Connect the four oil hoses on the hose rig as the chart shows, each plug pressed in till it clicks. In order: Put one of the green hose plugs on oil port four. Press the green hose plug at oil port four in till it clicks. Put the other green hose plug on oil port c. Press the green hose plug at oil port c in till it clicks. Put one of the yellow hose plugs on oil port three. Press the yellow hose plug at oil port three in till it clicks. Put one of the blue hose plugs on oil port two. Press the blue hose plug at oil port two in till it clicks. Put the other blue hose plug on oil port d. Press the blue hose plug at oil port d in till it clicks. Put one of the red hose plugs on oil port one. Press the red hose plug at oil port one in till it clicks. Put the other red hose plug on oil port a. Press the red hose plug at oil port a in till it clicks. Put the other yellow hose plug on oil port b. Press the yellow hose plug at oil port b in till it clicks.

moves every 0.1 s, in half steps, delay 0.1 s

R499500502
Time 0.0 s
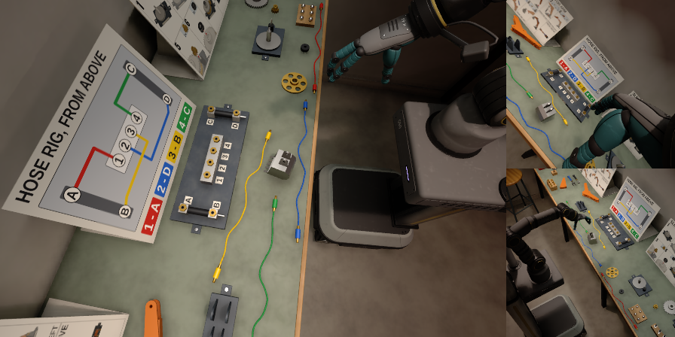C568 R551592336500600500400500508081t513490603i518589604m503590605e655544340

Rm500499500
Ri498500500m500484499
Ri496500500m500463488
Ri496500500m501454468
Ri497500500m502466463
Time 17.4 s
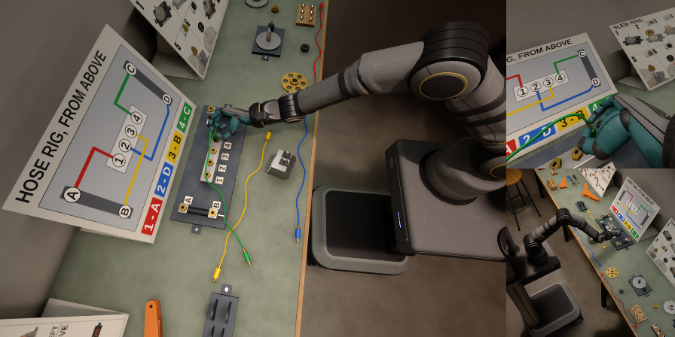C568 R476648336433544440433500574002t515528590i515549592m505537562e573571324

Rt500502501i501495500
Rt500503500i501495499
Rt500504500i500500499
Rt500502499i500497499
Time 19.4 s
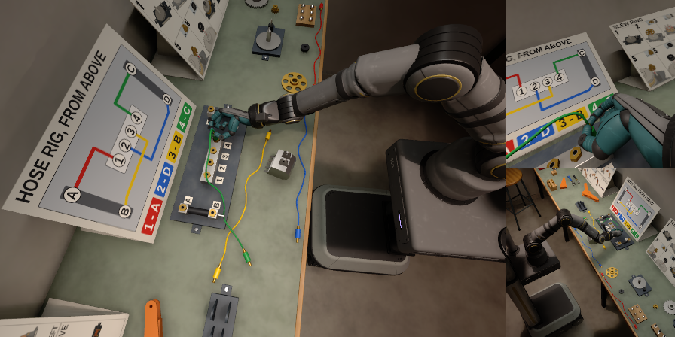C568 R475649337433544440433499574000t516531590i516544592m505537553e572573324

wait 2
R500506500t499504498i501495497m500501500
R500504500t499498500i500503499m500500504
R500500500t498491502i498512500m500501506
R500496500t498490501i498514500m500499505
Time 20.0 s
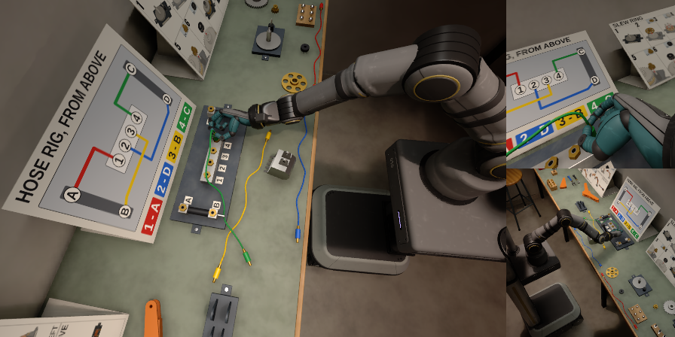C568 R475650337433544440433500574000t516529590i516546591m505537555e572573324

R500492500t499491501i498513501m500500502
R500490500i499506500m500499504
R505488503t500498500i500502500
R511484510
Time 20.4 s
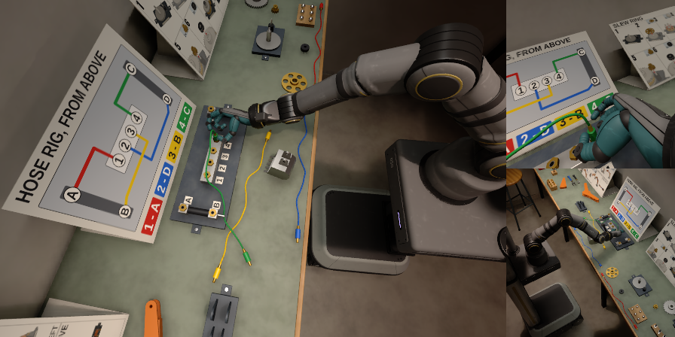C568 R475649337433544440433500574016t514519591i514560591m505536561e572573324

R523472517
R534460520502496499500
R552444517506490498500
R566430508509480496500
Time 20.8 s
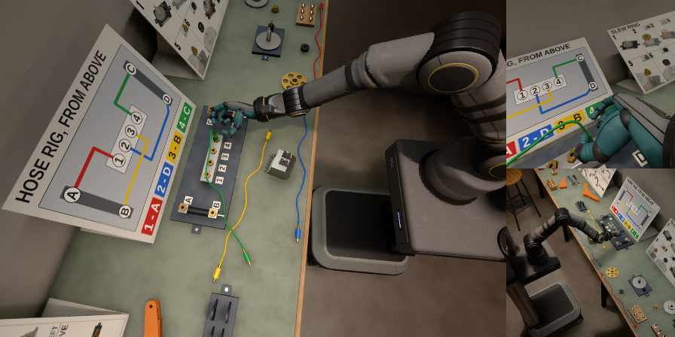C568 R480644339434544439432499573016t514519591i514560591m505536562e575569325

R577422486515470494500
R582418464519460493500
R572428436523454492500
R557440411525450492500
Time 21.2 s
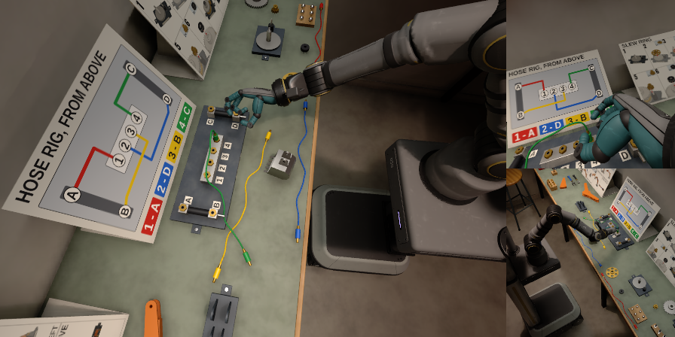C568 R493631336446552433420495560016t514519591i514560591m505536562e586557324

R536458383525448492500
R519474365525448492500
R503492354525448492500
R495508353525450492500
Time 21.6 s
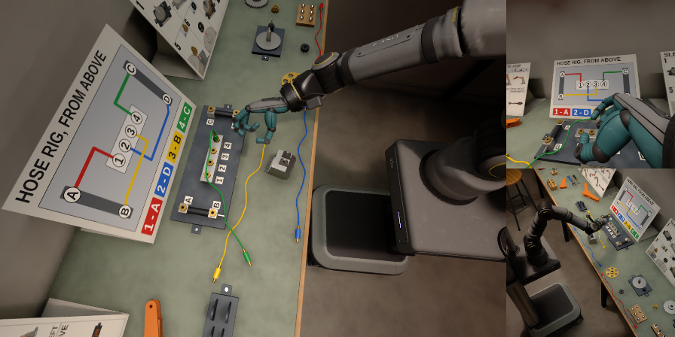C568 R500624316470564430406492533016t514519591i514560591m505536562e595550319

R488528358525450492500
R485546363525450492500
R481566371525452492500
R477580378523454492500
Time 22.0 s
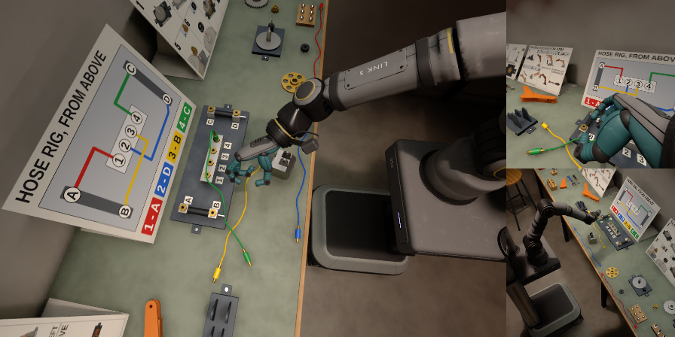C568 R499630292494576435400494503016t514519591i514560591m505536562e592551314

R479588394519460493500
R481588412515466496500
R489582441512478497500
R494572462508486498500
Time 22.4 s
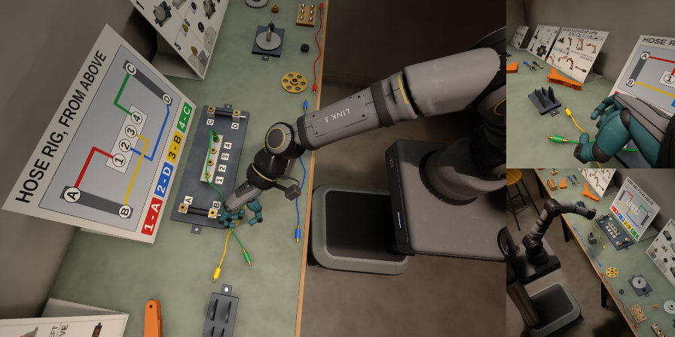C568 R497645274511583445402499479016t514519591i514560591m505536562e580560309

R497554482
R498536494
R500518500
R501508502
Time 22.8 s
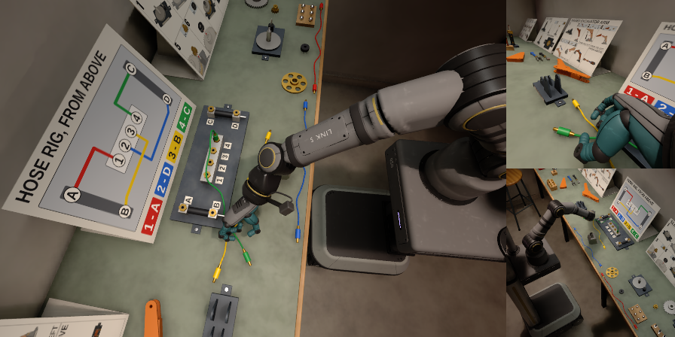C568 R496654270514584447403501475016t514519591i514560591m505536562e574566307

hold
hold
hold
R502504493
R504508484
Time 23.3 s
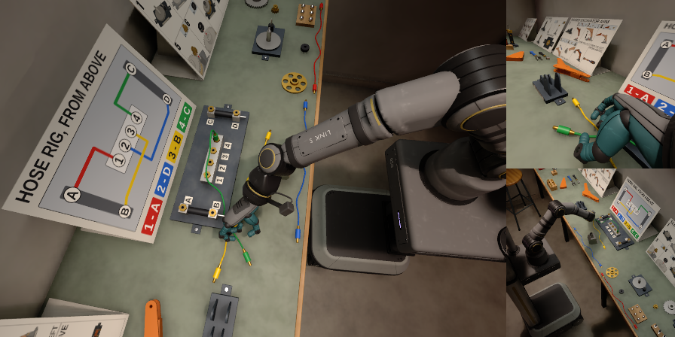C568 R496655270514584447403500475016t514519591i514560591m505536562e574567307

R508518469
R510526458
R511532456500502500500
R511534462
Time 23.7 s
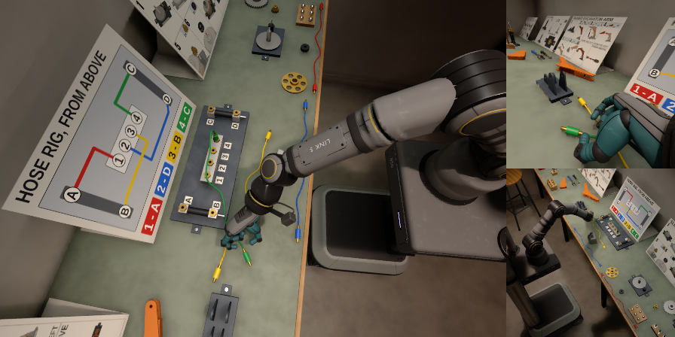C568 R498659265514584447403500475016t514519591i514560591m505536562e573567306

R508534475
R503530487
R501524496
R499516498
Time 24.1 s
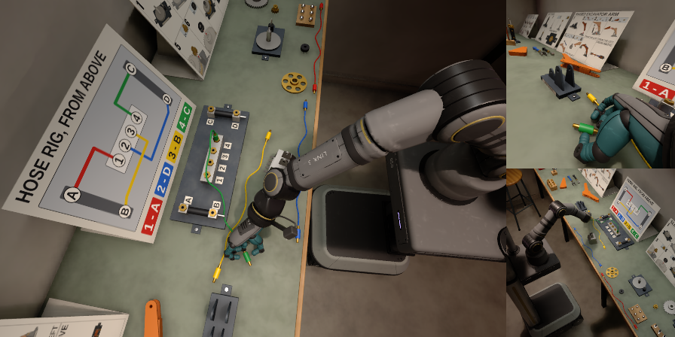C568 R499664260514584447403501476016t514519591i514560591m505536562e571570305

hold
hold
hold
Rt500503500i500497500
Rt500505500i500495500
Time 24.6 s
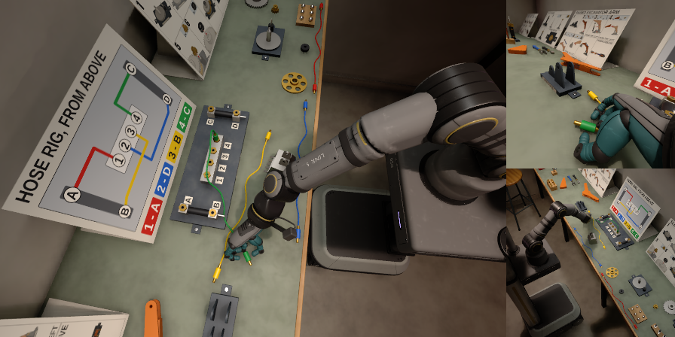C568 R499666260514584447403500476016t514519591i514560591m505536562e571572305

hold
Ri500495500
Ri500495500
Rt500502500i500495500
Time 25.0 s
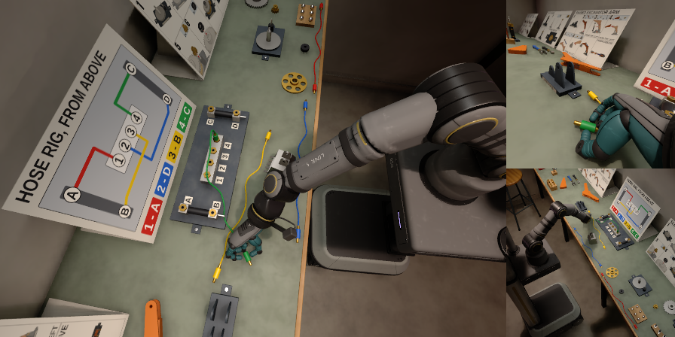C568 R499666260514584447403500476008t514524591i515554591m506536562e571572305

Rt501502500i501495500
Rt501503500i501495500
Rt500503500i500495500
Rt500501499i500498499
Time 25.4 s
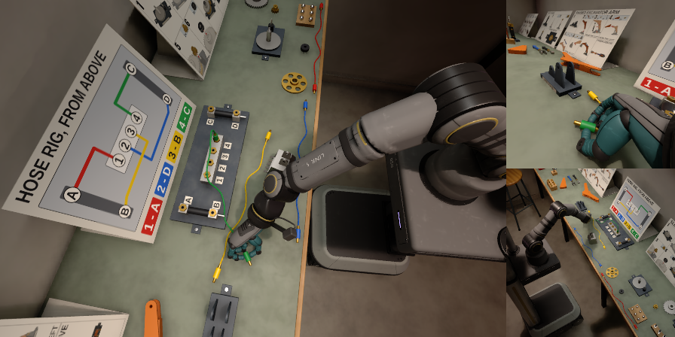C568 R499666260514584447403500476004t515526591i515549592m506536562e571572305

Rt500505496i501495496m500500498
Rt501510494i502491493m500500497
R501500502i502491494
Rt501509496i501491496m500500497
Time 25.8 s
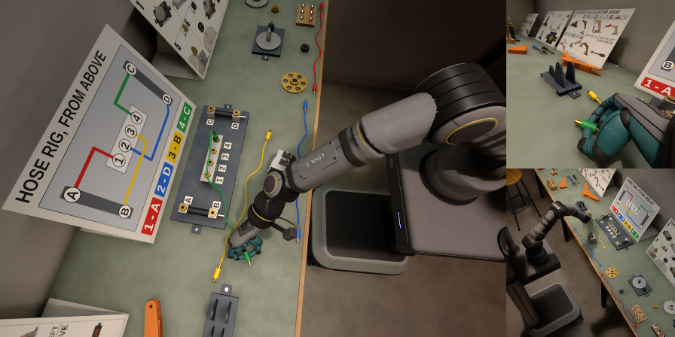C568 R499666260514584447403500476002t515527590i516547590m506536560e571572305

Rt501506498i501495499
Rt501504498i501496499m500500497
Rt501505498
Rm500500497
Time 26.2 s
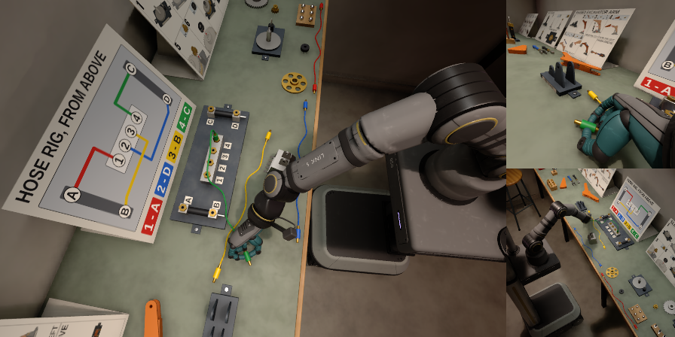C568 R499666260514584447403500476003t515527590i516548591m506536557e570572305

hold
R500494500
R500488500m500501499
R501474502501500502500
R502458506502500501500
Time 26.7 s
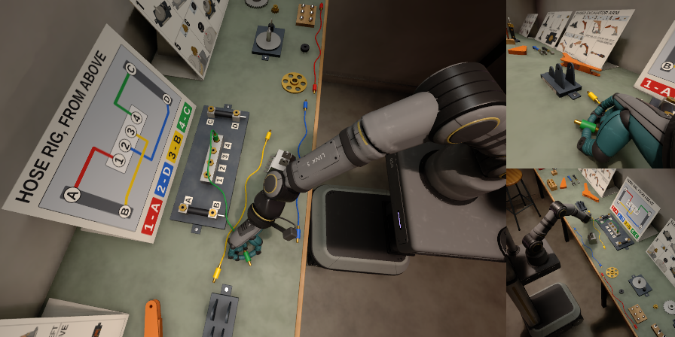C568 R499665260514584447403500476003t515527590i516548591m506537554e571571305

R505438513510496506500
R510420524517490510500
R517404541528482520500
R522392554537474530500i500495497m500501499
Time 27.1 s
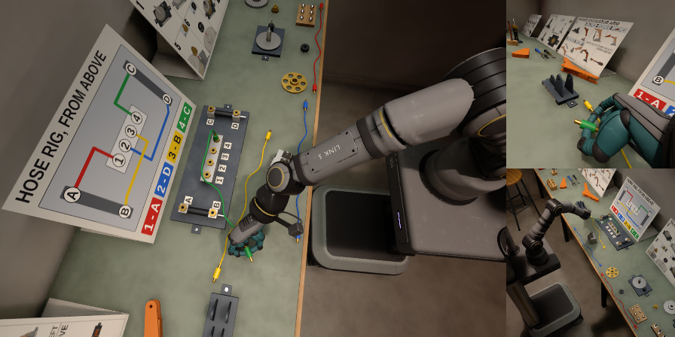C568 R500654263511588453404498473003t515527590i516548591m506537554e576565304

R527390572545466538500t501507498i501494497
R527396588549460545500t501508497i502493496
R525412603550458551500t501509496i502492495
R520428617551458555500t501510496i501490495
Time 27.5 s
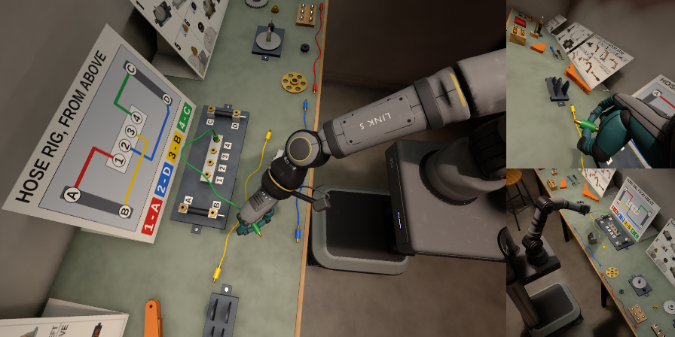C568 R503636276496597478413485452003t515527590i517547591m506538553e590552305

R514442626550464555500t501511495i501490494
R510452634547470554500
R505462639544478551500
R499470641543488547500t501507497i502493497
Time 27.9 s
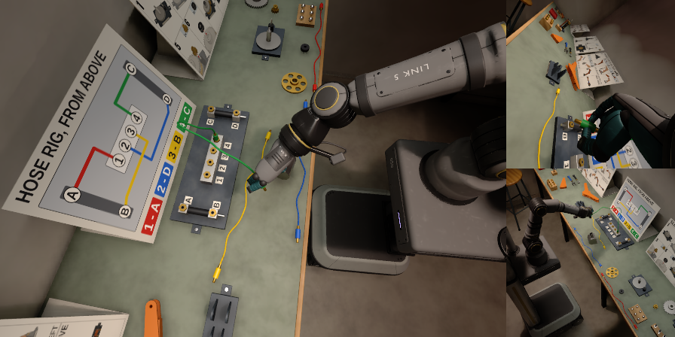C568 R505626298465594501433476430003t515527590i516547591m506538553e601546310

R491482639544498542500t501504498i501496498
R479494634543510538500t500504498
R464510631543518532500t500505498
R451524629544526526500
